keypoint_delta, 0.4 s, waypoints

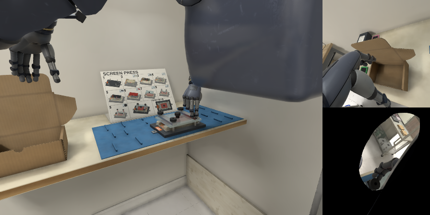R 150 230 696, 0 100 0, -37 0 -93, 35, tips 15 22 124, 24 72 125, 7 72 125, -10 40 66, -22 39 59. L -343 34 471, 0 100 0, 90 0 -44, 96, tips 15 12 123, 21 -106 124, 4 -106 125, -13 -107 122, -28 -104 102. Camera 301, -1 27 96, 100 3 0

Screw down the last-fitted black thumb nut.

R500500500494500483507500518t500508500i500492500m500493500l500500500 L500500500
